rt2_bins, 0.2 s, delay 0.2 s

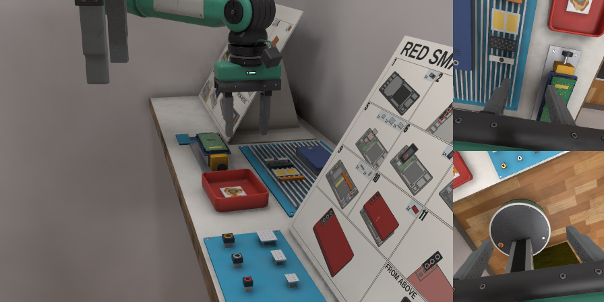R 368 -146 256, 0 0 -100, 0 -100 0, 110. L 535 219 70, -1 0 -100, -98 -19 1, 52. Camera 482 -724 356, 2 94 -33, 100 -2 0

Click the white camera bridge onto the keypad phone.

0 128 128 128 128 128 128 0 138 126 114 128 128 128 134
